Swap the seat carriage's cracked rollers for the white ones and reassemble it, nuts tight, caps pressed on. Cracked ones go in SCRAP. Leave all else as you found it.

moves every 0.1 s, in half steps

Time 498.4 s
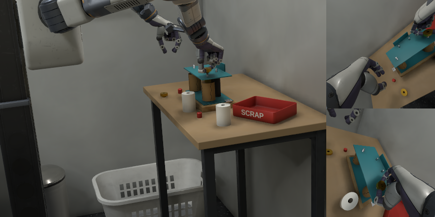C516 R532599708500600500558500581013t517527606i517566608m506545563r490542556l478542551e507512615 L501585760500600500403500477021t514471624i523435625m506435625r490460566l478461560e433517823

R497480487500506500500 L577492450
R490482473500512500500 L596490440e594484438
R483486459500516500500 L601490435e594484429
R475496447500520500500 L604492434500500500500e589490426
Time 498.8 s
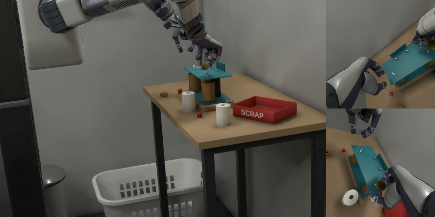C516 R531595704500600500563500577013t517527606i517566608m506545563r490542556l478542551e505511610 L518584750500600500403500476021t514471624i523435625m506435625r490460566l478461560e450514812

R471504440500522500500 L602494433e584500423
R470514436500524502500 L604500434e578506420
R470522436500526502500 L598508439e570512420
R472532436500526500500 L582526449e557522431
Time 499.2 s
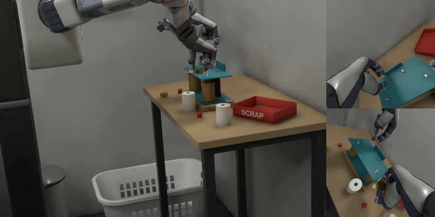C516 R525597692500600500575500567013t517527606i517566608m506545563r490542556l478542551e501514600 L537584737499600500403499477021t514471624i523435625m506435625r490460566l478461560e465515797

R471538438500526500500 L562538463e543530446
R474540445500524500500 L533550481e526530469
R475548449500524502500e482558461 L513554495
R478552454498526500500e485564466 L502548500
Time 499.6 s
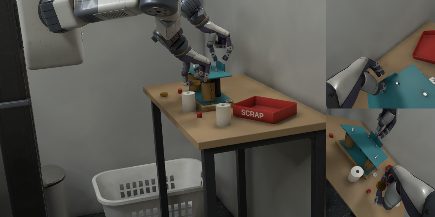C516 R520605681500600501584500554013t517527606i517566608m506545563r490542556l478542551e498522591 L545592732500600500403500477021t514471624i523435625m506434625r490460566l478461560e471520790

R480558454498526500500 L498538500
R482560461500524500500 L500524500
R485562466500524500500 L500514502
R487558475500522500500 L500506502
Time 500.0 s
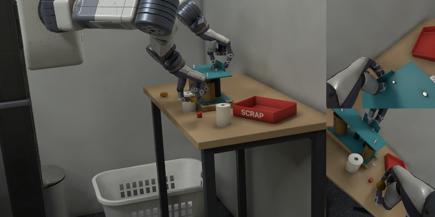C516 R517616673500600500592500539013t517527606i517566608m506545563r490542556l478542551e496533587 L545598732500600500403500477021t514471624i523435625m506434625r490460566l478461560e472523789

R490552481500520500500
R493544486500516500500
R494536488500512500500
R496526493498508500500
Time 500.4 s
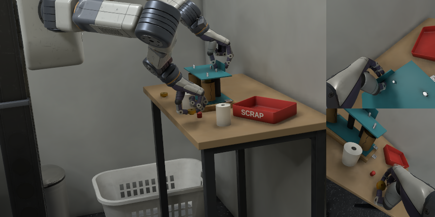C516 R515625670500600501596500528013t517527606i517566608m506545563r490542556l478542551e496539588 L545598732500600500403500477021t514471624i523435625m506434625r490460566l478461560e472524789

R497518495498506500500
R499510498500504500500
hold
R500500500
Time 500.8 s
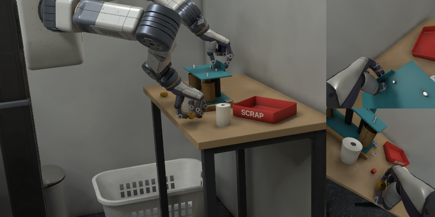C516 R515628669500600500597500525013t517527606i517566608m506545563r490542556l478542551e496541589 L545598732500600500403500477021t514471624i523435625m506434625r490460566l478461560e472524789

hold
hold
R500508500
R500516500
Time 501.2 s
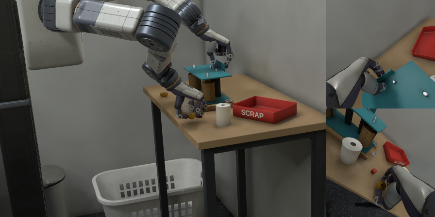C516 R515628669500600500597500525013t517527606i517566608m506545563r490542556l478542551e496541589 L545598732500600500403500477021t514471624i523435625m506434625r490460566l478461560e472524789

R500518500
R502514500
R500508500
hold
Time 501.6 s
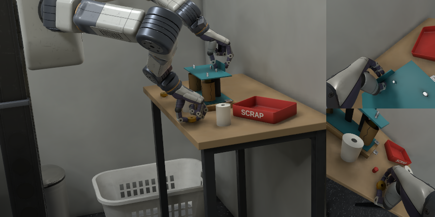C516 R515631669500600500597500525013t517527606i517566608m506545563r490542556l478542551e496543589 L545598732500600500403500477021t514471624i523435625m506434625r490460566l478461560e472524789

hold
hold
R500500500498496500500t501504498i501495498r500501500 L500500500500496502500t501495500i500505500m500505500
Rt500501499i500498499 L502500500
R500500500500496500500t500499500i500501500r500499500 L502500500500496500500i500505500m500505500
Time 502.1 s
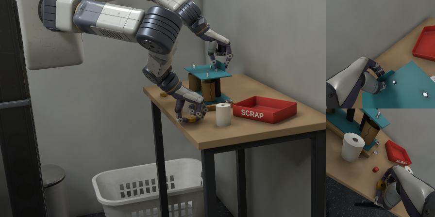C516 R515631669500600499596500527014t518527606i517566608m506545563r490543556l478542551e496543590 L545598732499600500403499475014t515468624i523438625m506438625r490460566l478461560e472524789

Rt499496500i500503500r500499500 Lt500497500i500505500m500505500
Rt499494500i500504500 Lt500497500i500505500m500505500
R500498500t499494500i499506500m500499505r500499504l500498504 Lt500497500i500505500m500505500
R500488500t500498500i499504500m500498507l500499503e501490502 Lt500497500i500506500m500505500
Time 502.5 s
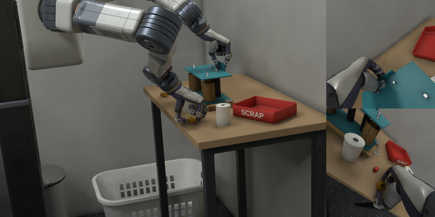C516 R515631669500600500596500527022t516521606i517571608m506545564r490541557l478541552e496543589 L545598732500600500403500474005t515464624i523444626m506444625r490460566l478461560e472524789

R500478500m500498508r500499507l501498505e501480496 Lt500497500i500506500m500505500
R500466500m500500506l501499503 Lt500496500i500502499m500501499
R500462500500502500500i500499499r500500504 Lt501489496i499507497m499506497l501500499
R500464500m500501502r500500502l500500502 Lt504466482i495517491m498516490r500500497l501500497
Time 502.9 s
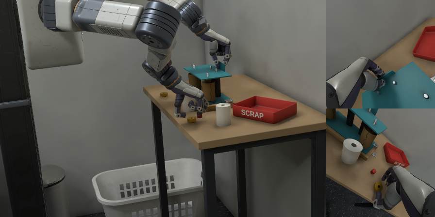C516 R515626669500600500596500527022t517521606i516573608m506544573r490540564l479539556e496539588 L545598732500600500403500474000t515462624i524447626m506446625r490460566l479461560e472523789

R500474500500502500500r500500502 Lt509451463i492528484m497526482
R500488500500502500500m500500501l500500502 L500496500499500506500t510448458i489529482m497528480r500500497l501500497
R500496500 L500492498497500512500t509448457i487529482r500500497l501500497
Rl501500501 L502488500494500517500i490531481
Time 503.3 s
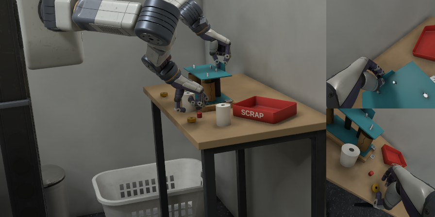C516 R515622669500600500597500525022t517521606i517572607m506544574r490540566l478539559e496537588 L545598732497600499403496474000t515460623i524448625m506448625r490460562l479461556e473523788

R500500500 L502484499494500519500m497528480r500500497l500500498
Rl500500501 L502478500r500499497l500500498
L500472500498500508500
L498464500t511448457i491531480r500499498l500499498
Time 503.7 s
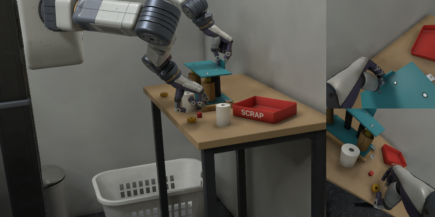C516 R515622669500600500597500525022t517521606i517572607m506544574r490540566l479539559e496537588 L546595732488599496404488474000t515460623i524448625m506448624r490460559l479461553e473522788

L500462502
L505462515500496502500
L511464533500490502500r499499499l500499499
L522466565500482500500e488482516
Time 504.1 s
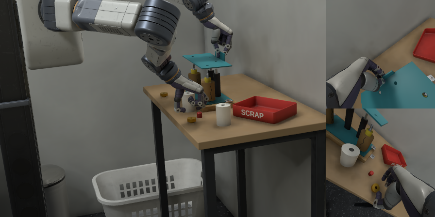C516 R515622669500600500597500525022t517521606i517572607m506544574r490540566l478539560e496537588 L546588735487599496405487472000t515461623i524448625m506449624r490459557l479460552e472520789

L531474589500476500500e485486521
L536490609500472500500m497527481r500499499l500499499e484500525
L539506614500472502500e489512520
L538528611501472502500e495524513
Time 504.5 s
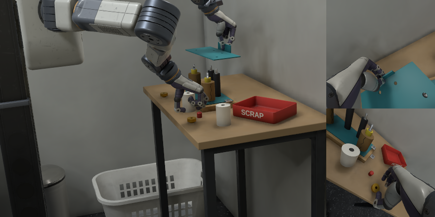C516 R515622669500600500597500525022t517521606i517572607m506544574r490540566l478539560e496538587 L553585753488599494411487456000t515461623i524448625m506449624r490458556l478458551e469519793

L537544605502472500500e501530506
L531566596500472500500e504538501
L530578585500472500500
L525590571500472500500
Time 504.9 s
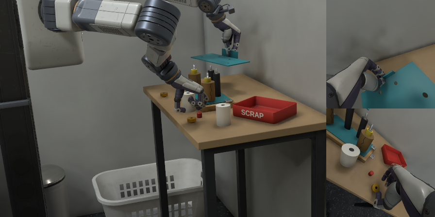C516 R515622669500600500597500525022t517521606i517572607m506544574r490540566l478539560e496538587 L559597772489599492421486441000t516461623i524449625m506449625r490458556l478458551e469526794

L521596558500472500500
L514594544500474500500
L511584531500478500500
L506564520500484500500
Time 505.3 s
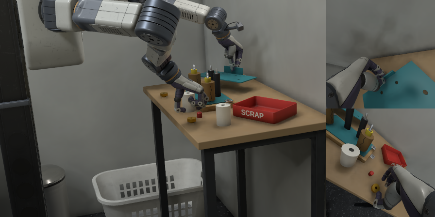C516 R515622669500600500597500525022t517521606i517572607m506544574r490540566l478539560e496538587 L563615782491599490432486428000t517461624i524449625m506449624r490458556l478458551e473538789

L504542511500490500500
L501518504
L500506502500498500500m497525482r500499500
hold
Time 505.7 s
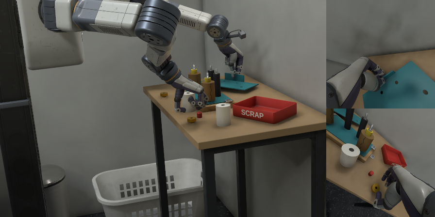C516 R515622669500600500597500525022t517521606i517572607m506544574r490540566l478539560e496538587 L563620783491599490435487425000t517461624i524449625m506449624r490457556l478458551e473542786

hold
Rt500499501i500501502m500500501
Rt501495509i500508511m499501512
Rt501484516i501520517m498512533
Rt501474515i505528513m499541546
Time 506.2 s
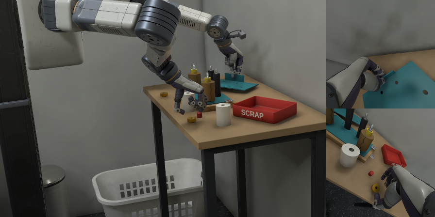C516 R515622669500600500597500525035t518515616i516583620m505545590r490540566l478539560e496538587 L563621783491599490435487425000t517461624i524449625m506449624r490457556l478458551e473542786

Rt498473507i505522505m501555535
Ri506510500m502548515
Rt498493499i503503499m502526502
hold
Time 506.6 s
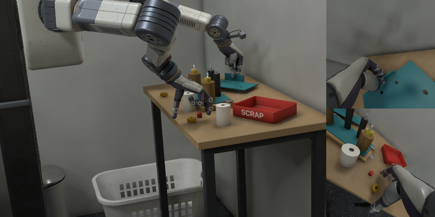C516 R515622669500600500597500525096t516488623i523605625m506604626r490540566l478539560e496538587 L563621783491599490435487425000t517461624i524449625m506449624r490457556l478458551e473542786

hold
hold
R501492502t500511501i500484501m500488500 L500504500500504498500
R503484507t500516501 L500512502501506494500t507447457m497525483e496498507
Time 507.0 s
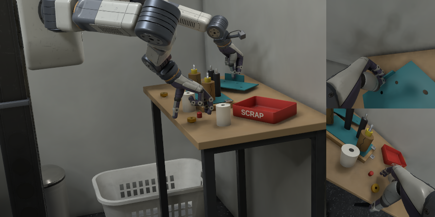C516 R515621669500600500597500525088t515495624i523595626m507599626r490540566l478539560e496537587 L563621783492599491434488426000t517461624i524449625m506449624r490457556l478458551e473542786

R505472513t500514500i500487500m500489499 L498516501502508492500
R506462518t500512500i501488500m500489500 L498514501501506494500
R510450527t499514500i501487500m500488500
R515442534t500514500i500488500m500488500
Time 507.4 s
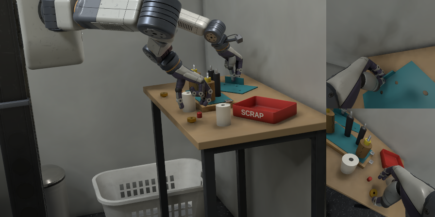C516 R517614673500600500597500525054t515513624i524579625m507585625r490540566l478539560e497534589 L563624784495600492431491428000t517461624i524449625m506449625r490457556l478458551e472543788

R518440539498502500500t500512500i500488500m500488500 L500498498498502500500
R519440543t500509500i500495500m500488500
R520442548t500502500i500495500m500490500
R521444552t500502500m500495500e523464544
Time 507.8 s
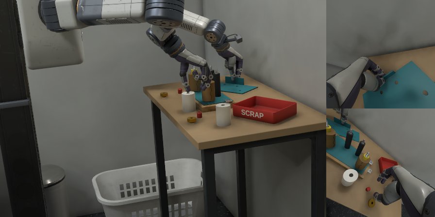C516 R520603682500600499597500525033t515522624i524570625m507571625r490540566l478539560e501528596 L563624784495600491431491428000t517461624i524449625m506449625r490457556l478458551e472543788

R524448555t500505499i499496499m500498499e523464551
R524452557t502525493i498488497m499489496r500500498l501500498e522468548
R527456560t501508498i500496499m500495499r500500499l501500500e521474552
R527462562500502500500t502519494i499491498m499490497r500500498l500500498e520478554
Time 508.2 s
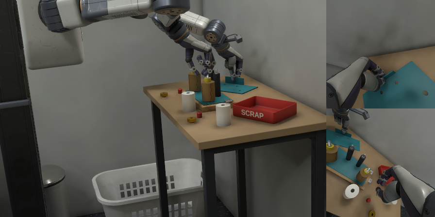C516 R525594693500600499597500524011t516537621i523562624m506563623r490540565l479539559e505522605 L563624784495600491431491428000t517461624i524449625m506449625r490457556l478458551e472543788

R528470564t499487504i501507502m500506503r500500501l500500501e519482558
R527480562m500507502
R524496557
R520510546
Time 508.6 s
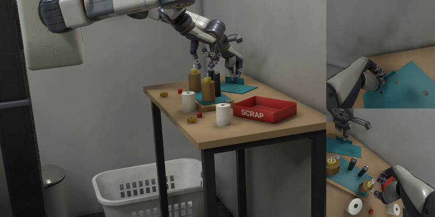C516 R530591704500600499597500524027t515526625i523568625m506569625r490540566l479539559e509520617 L563624784495600491431491428000t517461624i524449625m506449625r490457556l478458551e472543788

R513528532
R510536521
R504542511
R501538504
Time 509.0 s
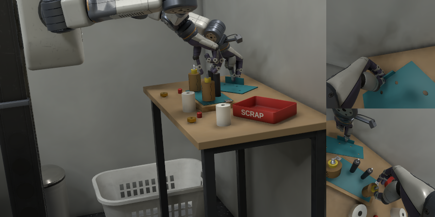C516 R532598708500600499597500524029t515525625i523569625m506569625r490540566l479539559e510524622 L563624784495600492431491428000t517461624i524449625m506449625r490457556l478458551e472543788

R500532500
R498524500
R500518500
R498512500
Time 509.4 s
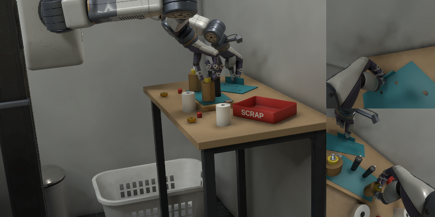C516 R532602708500600499597500524029t515525625i523569625m506569625r490540566l479539559e511527623 L563624784495600491431491428000t517461624i524449625m506449625r490457556l478458551e472543788

R500508500
hold
R500502500
hold
Lt506447457m497524484
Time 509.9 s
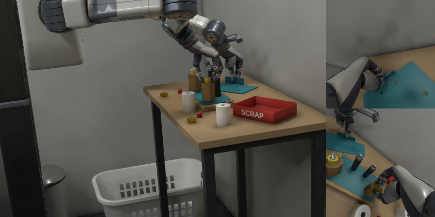C516 R532603708500600499597500524029t515525625i523569625m506569625r490540566l479539559e511527623 L563624784495600491431491428000t517461624i524449625m506449625r490457556l478458551e472543788

hold
hold
R500500498502498500500t500507500i500495500m500496500 L500500500500502500500t501468484i496517492m499513493
L500500500500504500500t501500500i500501500m500501500
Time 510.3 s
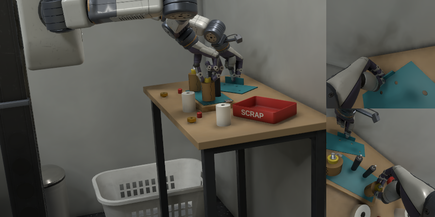C516 R532603708500600500597500524023t515529625i524566626m506567625r490540566l479539559e511527623 L563624784496600492430491429000t515461624i521448626m503449625r490457556l478458551e472543788

R499500498502498500500t500507500i500495500m500496501 Lt501502500i501498500m501498500
R498500500500498500500t500501499i500495500m500496500 Lt501503500i502496500m502496500
Ri500495500m500495500 L500500500500500500500t500508500i501487500m501488500r500501502l500501501
Ri500499500m500495500 L500496502t499515500i500483499m501483500r500500504l501503503
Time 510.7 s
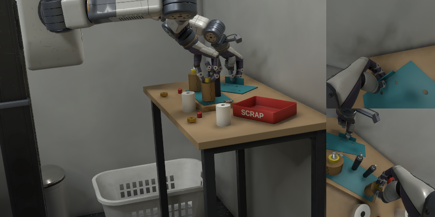C516 R532603708500600500597500525017t515530624i524562626m506562625r490540566l479539559e511528622 L563624784495600492429491430008t516466624i523442626m506443625r490457556l478458551e472543789

Rm500495500 L500482502t499510500i500488499m501488500r500501504l500501504
R500498500t500503499i500497499m500499499 L498464500t499504500i500495500r500503504l500501503
R500486500t500508498i499494498m500498498r500500498l500500499 L493444494500504498500m500499500r500502504l501501505
R500470500t500510498m500497498r500500497l500500497 L485434486500510498500i500501500r500501505e482450533
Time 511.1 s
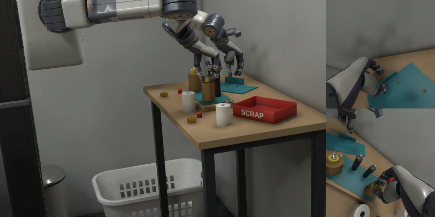C516 R532602708500600500597500525015t515530624i524560625m506561625r490540565l479539559e511527622 L562617783496600492428492431030t515476624i524430625m507431625r490460563l479461557e471539791

R500452500t501509498r500500497l501500497 L464426467502518499500i500501500l501500504e473438545
R499444498r500500497 L444424448503524497500e464432551
R495454487500496500500t501509498r500500497l501501498 L425428433503528497500r500500501
R492468472500492500500i499495499r500500497l500500498 L418432428503530497500
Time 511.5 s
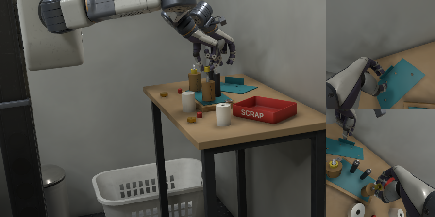C516 R531593707500600500596500527015t515531624i524560625m506561625r490540561l479540555e510522620 L552603774497600495418495443029t515476624i524431625m507431625r490460566l479461560e465528800

R486490445500488500500 L415440423503530497500
R481506422500484500500m500496498r500500497l500500498 L414450421503530497500e466460531
R477522402500480500500t501510497i499494498l500501498 L410458418502530499500e472462522
R474532398500478500500m500495498r500501498l500501498 L410468418504530499500e478470517
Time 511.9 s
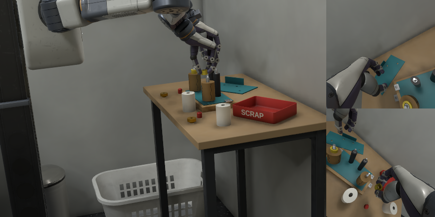C516 R528594692500600500593500537015t515531624i524560626m506561625r490540558l479540553e505522605 L535593759499600497409498460029t515476624i524431625m507431625r490460566l479461560e458520807

R472544397500476502500l500501498 L413488422504528499500e488486509
R474548398500476502500r499501499 L424508431502526499500e495500505
R475556402500476500500t502511497r499501499l500501499 L446532451502520500500e505510497
R476562406500476500500 L469548472502514500500
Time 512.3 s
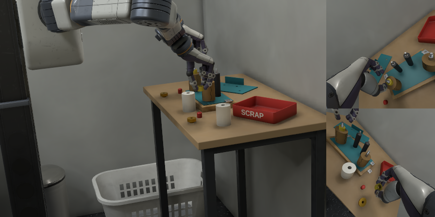C516 R523604673500600500586500551015t515531624i524560625m506561625r490541557l478541551e493526584 L522595747500600500403500474029t515476624i524431625m507431625r490460566l479461560e456519808

R477570413500476500500i499494498r500501499 L488550489500508500500
R479574421500478502500t501512497r500502499 L497542497
R484572435500480500500e445538452 L500528500e504514501
R488564452500484500500e457538465 L502516500
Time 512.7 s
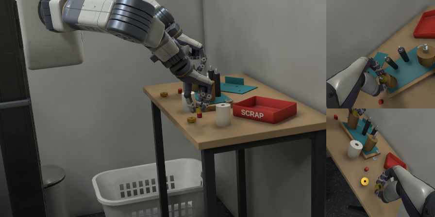C516 R519617659500600500578500563014t515531624i524560625m506561625r490543556l478542551e481532571 L522602746500600500403500476029t515476624i524431625m507431625r490460566l479461560e457523808

R494550466500488500500i499493498e470532479 L502508500
R494536480500492500500e486518491
R498518491e495502495
R499508498500498500500
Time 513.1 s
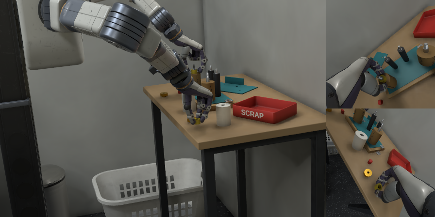C516 R518623655500600500574500567014t515531624i524560626m506561625r490543556l478542551e477537569 L522603746500600500403500476029t515476624i524431625m507431625r490460566l479461560e458524807

hold
hold
hold
R500508500502500500500 L500500500501498502500t500495500i500505500m500505500
R500514500 L500500502501496502500
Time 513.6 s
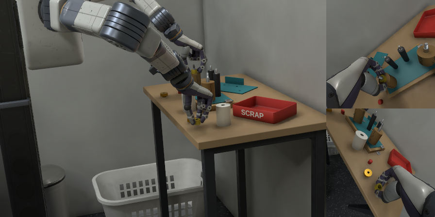C516 R518624655500600501574500567014t515531624i524560626m506561625r490543556l478542551e477536569 L522603746500600500403500476024t515473624i524434625m507434625r490460566l479461560e458524807

R500518498504500501500 Lt500495500i500505500m500505500
R502514499 Lt500496500i500505500m500505500
R502510500 Lt500496500i500505500m500505500
R500504502 Lt500501500m500505500
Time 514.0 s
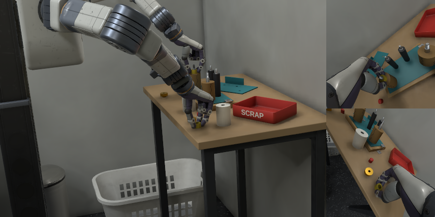C516 R519626655499600502574499567014t515531624i524560626m506561625r490543556l478542551e477538569 L522603746499600500403499475016t515470625i524438626m507439625r490460566l479461560e458523807

Lt500498499i500502499m500501499
Lt501491498i499503499m499502499r500500499l500500499
Lt501486496i499505498m499503498r500500497l500500497
L500496498t501485496i499506498m500505498
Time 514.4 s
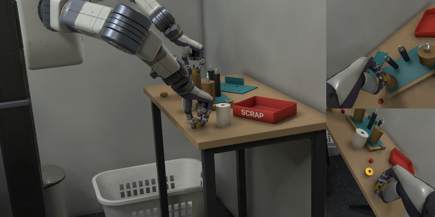C516 R519627655499600502574499567014t515531624i524560626m506561625r490543556l478542551e477538569 L522603746499600500403499475014t515469624i524439626m506440625r490460564l479461558e458523807

L500484500i499508498r500500497l501500497
L500466500t501492498i499506498m500504499r500500497
L500450500r500500497l501499498
L498442501r500500497l500500498e489466504
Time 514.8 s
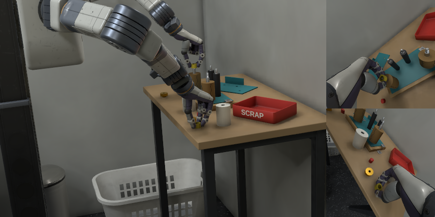C516 R519627655499600502574499567014t515531624i524560626m506561625r490543556l478542551e477538569 L522597746499600500403500475014t515469624i524439625m506440625r490460561l479460555e457521808

L491450514t501491498r500500497l500500498e478468513
L479460530e463476528
R500500500 L460472557r500499498l500499498e437488549
L445478578e414492562
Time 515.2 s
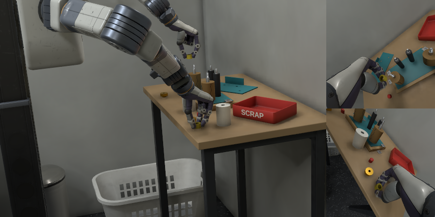C516 R519627655499600502574499567014t515531624i524560626m506561625r490543556l478542551e477538569 L517589753500600500403500475014t515469624i524439625m506440625r490459558l479460552e451516812

L435484594e394496568
L430488597r499499499l500499499
L430490599
Rt502512496 L430492599
